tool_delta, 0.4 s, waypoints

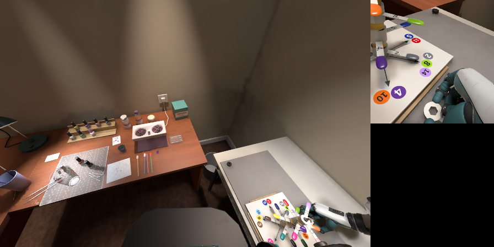R 566 731 77, -36 91 -22, -52 0 85, 13, tips 18 26 106, 18 65 107, 6 44 71, -10 40 63, -21 39 57. Base. Camera 1516, 0 71 70, 100 0 0

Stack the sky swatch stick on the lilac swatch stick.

R505500489500500500487t500502499i501496499m500500495r500500495l500500497 B500500500
